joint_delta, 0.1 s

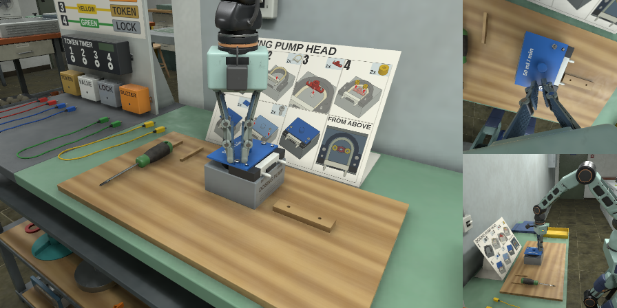R joints -11 37 -25 103 21 45 123, 522 -68 917, 1 0 -100, 54 -84 0, 11. Torso joints 377. Base. Camera 65 -375 1191, 73 51 -45, 57 -82 0

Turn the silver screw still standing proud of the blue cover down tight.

R551483573507435488307513 B500500500
